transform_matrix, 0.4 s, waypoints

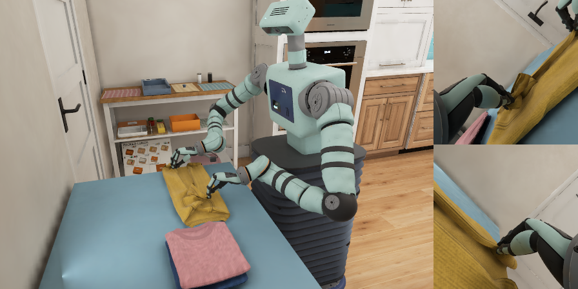R 517 -121 31, 62 1 -79, 79 1 62, 0, tips 12 33 106, 17 42 105, 3 40 106. L 430 139 38, 61 -3 -79, -79 4 -61, 0, tips 13 -45 103, 19 -42 105, 2 -39 106. Base. Camera 633 992 588, -24 -89 -39, -96 27 -2
right matrix: -0.019 0.788 0.615 0.517 1.000 0.015 0.012 -0.121 0.001 0.615 -0.788 0.031; gripper: 0.000; thumb: 0.012 0.033 0.106; index: 0.017 0.042 0.105; middle: 0.003 0.040 0.106
left matrix: -0.053 -0.792 0.609 0.430 -0.999 0.043 -0.031 0.139 -0.002 -0.609 -0.793 0.038; gripper: 0.000; thumb: 0.013 -0.045 0.103; index: 0.019 -0.042 0.105; middle: 0.002 -0.039 0.106
base: 0.000 0.000 0.000

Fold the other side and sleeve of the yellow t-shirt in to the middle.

right matrix: -0.019 0.788 0.616 0.517 1.000 0.014 0.012 -0.121 0.001 0.616 -0.788 0.031; thumb: 0.016 0.062 0.093; index: 0.016 0.027 0.098; middle: 0.004 0.032 0.101
left matrix: -0.052 -0.792 0.608 0.427 -0.999 0.043 -0.030 0.137 -0.002 -0.609 -0.793 0.033; thumb: 0.015 -0.061 0.093; index: 0.016 -0.028 0.098; middle: 0.004 -0.032 0.101
